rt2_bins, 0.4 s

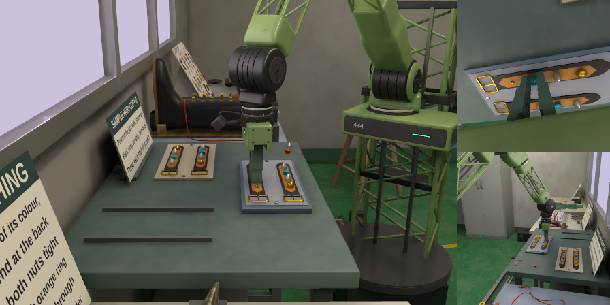R 882 8 816, 0 0 -100, -73 -69 0, 14. Base. Camera 1649 549 1181, -74 -60 -30, -62 78 0

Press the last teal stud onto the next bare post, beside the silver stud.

0 128 128 141 128 128 128 255 128 128 128
